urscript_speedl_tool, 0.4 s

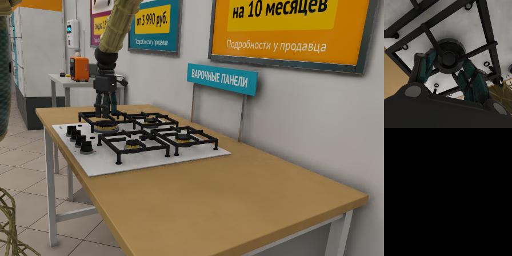R -332 263 1210, 0 100 0, -21 0 -98, 61. Base. Camera 344, 2 24 97, 100 -7 0

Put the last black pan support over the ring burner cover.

speedl(in_tool([-0.003, -0.002, 0.024, 0.00, 0.00, 0.00]), a=5)
rq_move(139)
set_base([0.000, 0.000, 0.000])
